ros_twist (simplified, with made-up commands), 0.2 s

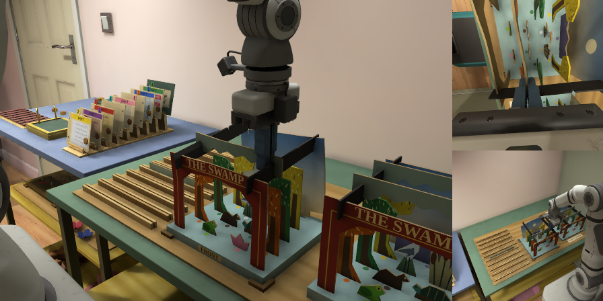R 475 -57 181, 3 2 -100, 100 3 3, 3. Base. Camera 21 -421 411, 67 66 -34, 70 -71 -1

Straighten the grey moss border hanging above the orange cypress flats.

twist: {linear: {x: 0.000, y: 0.000, z: -0.003}, angular: {x: 0.04, y: 0.01, z: 0.00}}
gripper: {position: 0.004}
cmd_vel: {linear: {x: 0.000, y: 0.000}, angular: {z: 0.00}}
